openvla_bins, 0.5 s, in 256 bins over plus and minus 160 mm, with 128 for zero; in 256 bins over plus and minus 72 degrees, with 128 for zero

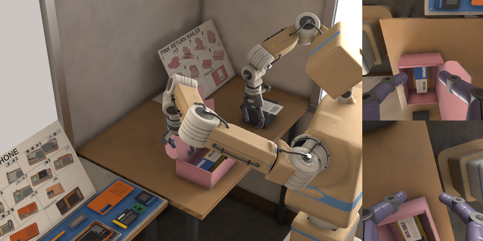R 276 7 2094, 6 79 61, 59 46 -67, 48, tips 0 -32 146, 0 32 146. L 2 95 1842, 11 64 76, -84 -35 42, 45, tips 0 32 146, 0 -30 146. Base. Camera 2135, 0 -82 -57

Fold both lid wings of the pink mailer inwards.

54 46 137 113 100 139 89 128 128 129 128 130 129 77 78 159 138 123 124 88 128 129 129 128 126 129 128 128 128
